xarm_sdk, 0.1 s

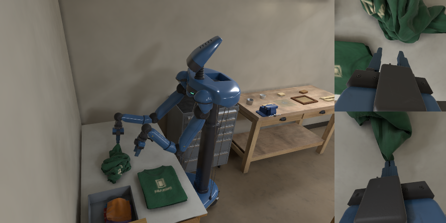R 678 -110 78, 11 22 -97, 99 -1 11, 3. L 550 148 143, 37 -1 -93, 0 -100 1, 45. Base. Camera 674 1450 1206, -23 -85 -48, -97 25 3
right.set_servo_cartesian([678.1, -110.4, 77.9, 173.8, -12.8, 90.6])
right.set_gripper_position(24)
left.set_servo_cartesian([549.8, 147.8, 142.6, 179.2, -21.5, 0.4])
left.set_gripper_position(407)
base.move(0.0, 0.0, 0.0)

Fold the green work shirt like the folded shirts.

right.set_servo_cartesian([668.9, -142.2, 80.5, 174.4, -12.1, 90.4])
right.set_gripper_position(29)
left.set_servo_cartesian([549.9, 147.8, 142.5, 179.3, -21.5, 0.4])
base.move(0.0, 0.1, 0.0)
